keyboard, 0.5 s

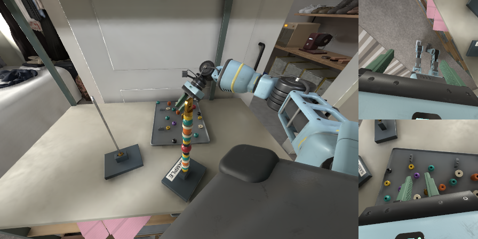R 2 362 521, -62 73 -29, -42 0 91, 30. L -266 172 -63, 0 100 0, 73 0 68, 110. Base. Head -43 40. Camera 459, 0 65 76, 100 0 0

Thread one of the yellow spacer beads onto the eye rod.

R> d39 f36 w53 q2
